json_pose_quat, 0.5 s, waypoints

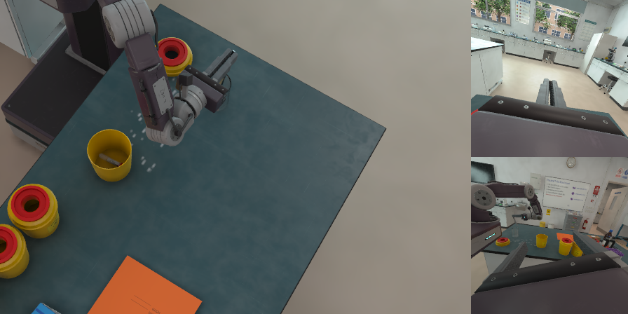R 405 -62 326, 0 100 -10, 93 4 36, 110. L 47 584 216, -99 5 -15, 6 100 -1, 7. Camera 863 962 1710, -37 -14 -92, -51 86 7
{"right": {"position": [0.405, -0.062, 0.326], "rotation": [0.380, -0.418, -0.612, -0.553], "gripper": 0.110}, "left": {"position": [0.047, 0.584, 0.216], "rotation": [0.652, -0.025, -0.758, -0.015], "gripper": 0.007}}

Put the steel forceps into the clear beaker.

{"right": {"rotation": [0.380, -0.417, -0.612, -0.554]}, "left": {"position": [0.029, 0.566, 0.215], "rotation": [0.676, -0.007, -0.737, -0.006], "gripper": 0.000}}
